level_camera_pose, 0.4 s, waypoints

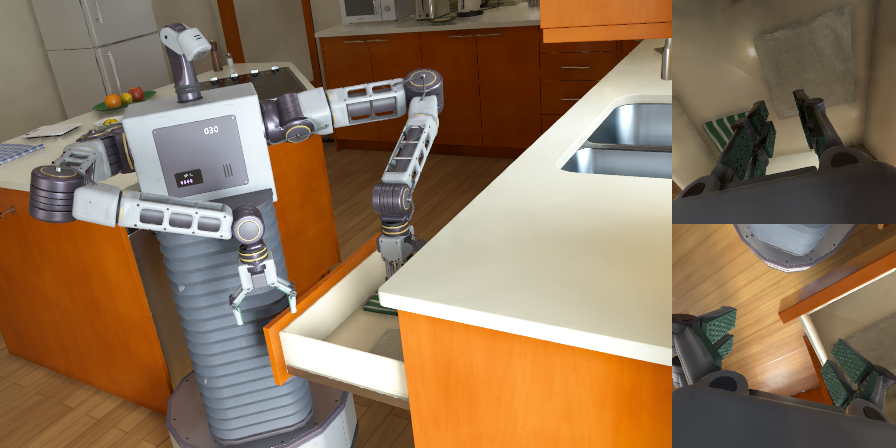R -279 784 1358, 0 100 0, 98 0 19, 112. L 48 800 1435, 1 100 1, -49 1 -87, 36. Camera 1546, -6 39 92, 99 14 0
R430696589500600500598500519112 L512700609501600501451501413036

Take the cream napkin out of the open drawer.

L500720579500600500450500413036
